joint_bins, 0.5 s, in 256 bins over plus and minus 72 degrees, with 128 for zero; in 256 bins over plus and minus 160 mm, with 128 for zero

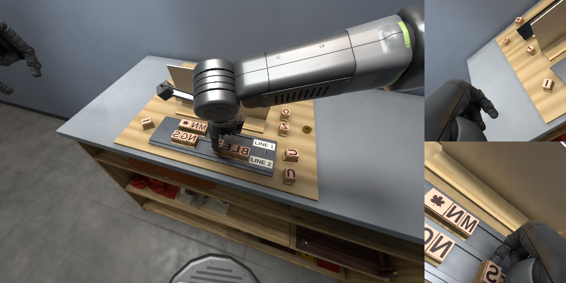R joints 124 9 -106 107 84 -80 109, 441 35 910, -15 4 -99, 97 -21 -16, 15, tips 16 25 124, 16 65 125, 7 45 63, -10 43 56, -22 41 51. L joints 149 83 -96 110 99 -94 19, 391 398 1106, 0 0 -100, -99 17 0, 25, tips 15 -19 124, 15 -75 125, 6 -43 74, -10 -40 66, -21 -39 59. Torso joints 193. Base. Head 7 42. Camera 147 13 1271, 63 9 -77, 12 -99 -2

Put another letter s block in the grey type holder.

130 124 126 135 119 125 140 39 127 118 130 128 136 130 128 128 128 128 128 128 128 128 128 128 128 128 128 128 128 128 67 128 128 128 128 128 128 128 128 128 128 128 128 128 128 128 128 128 128 128 128 128
